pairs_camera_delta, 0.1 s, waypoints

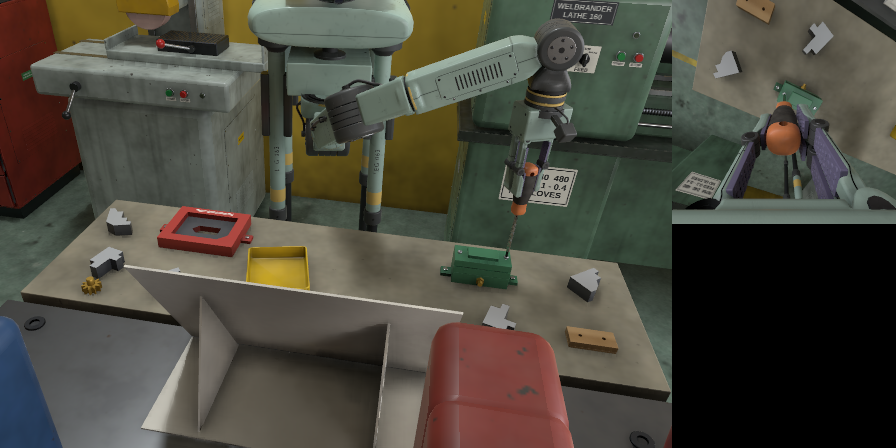R 343 -77 1013, -3 84 54, -97 11 -23, 31. Base. Camera 1594, 3 -84 -54

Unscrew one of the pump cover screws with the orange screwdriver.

position x=+0 y=+3 z=+1 rotation rx=+1.0 ry=-26.2 rz=-16.4 grip=-9 | base forward=+0 left=+0 turn_left=+0.0
